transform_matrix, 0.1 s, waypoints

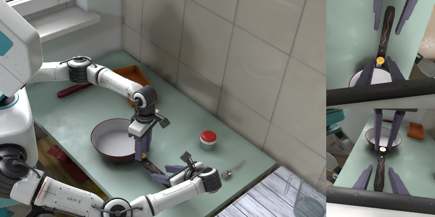R 541 -176 845, -27 76 -59, 94 34 0, 52. L 505 -77 859, 0 0 -100, -77 -63 0, 42. Base. Camera 58 -1187 2093, 32 69 -65, 93 -36 7
right matrix: -0.197 0.942 -0.272 0.541 0.555 0.336 0.761 -0.176 0.808 -0.001 -0.589 0.845; gripper: 0.052
left matrix: 0.635 -0.773 -0.001 0.505 -0.773 -0.635 0.000 -0.077 -0.001 0.001 -1.000 0.859; gripper: 0.042
base: 0.000 0.000 0.000

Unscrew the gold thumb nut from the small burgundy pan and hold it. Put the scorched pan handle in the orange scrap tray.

right matrix: -0.203 0.939 -0.277 0.540 0.553 0.343 0.759 -0.173 0.808 0.001 -0.589 0.835
left matrix: 0.624 -0.782 -0.001 0.506 -0.782 -0.624 0.000 -0.077 -0.001 0.001 -1.000 0.847
base: 0.000 0.000 -0.001
